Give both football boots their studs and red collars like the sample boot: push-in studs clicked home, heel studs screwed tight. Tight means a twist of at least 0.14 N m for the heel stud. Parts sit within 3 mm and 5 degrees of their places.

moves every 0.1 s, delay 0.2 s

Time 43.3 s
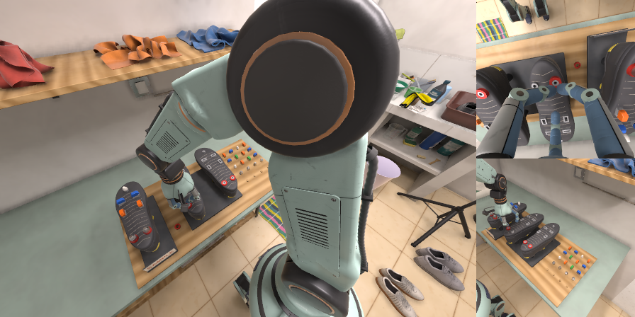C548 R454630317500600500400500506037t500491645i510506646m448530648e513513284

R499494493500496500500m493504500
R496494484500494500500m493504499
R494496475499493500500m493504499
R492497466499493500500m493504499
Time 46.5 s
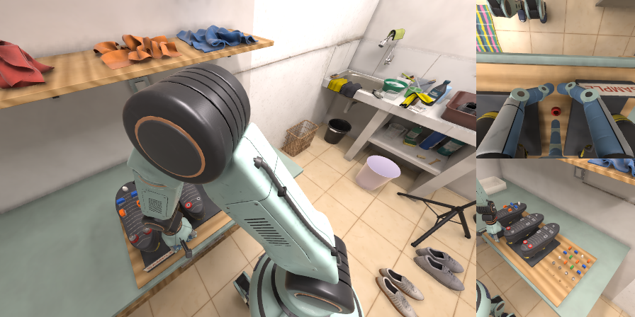C548 R448667294500600500401500485054t500489647i510506647m429541647e488527286

hold
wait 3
R500505499
R500510498501501499500
R500511499
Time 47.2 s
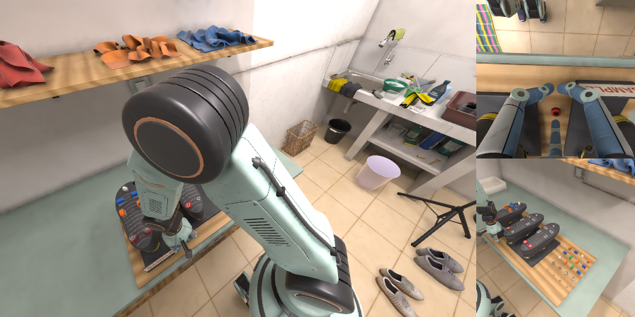C548 R448667294499600500401499485054t500489647i510506647m429541647e487527287

R500509500
R500507500
R500503500
R503502497m502499501
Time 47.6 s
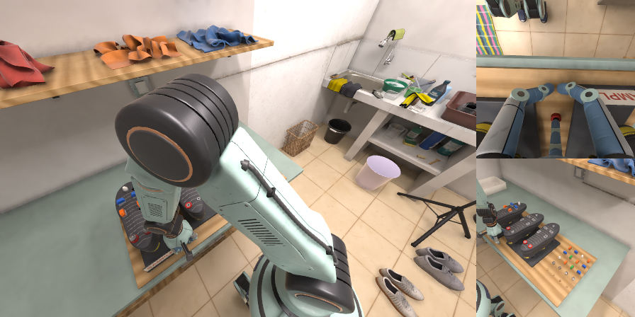C548 R448671294501600500401501486054t500489647i510506647m428541646e484530287

R506501494m503499501
R514501487m506497502
R521501481m508496503
R523501478m509495503
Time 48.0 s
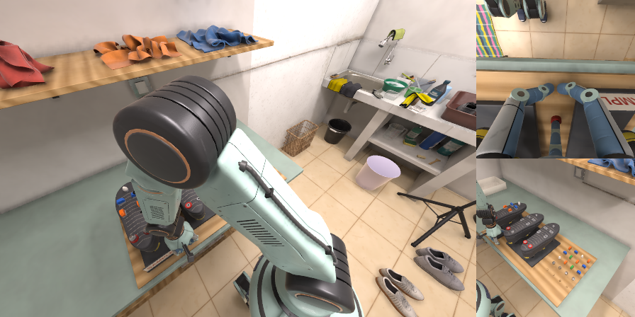C548 R450672292500600501401500486055t500489647i510506647m427542646e484529286

R522501478m509494504
R517501484
R511502491
R506503495m504497502
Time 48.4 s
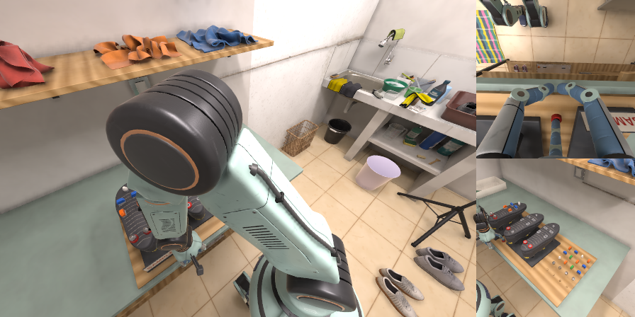C548 R459671283499600501401500485052t500489647i510506647m431540647e487526282

R502502498m502497502
R501500499m500498501
R501496499m499500500
R501491499m497501499
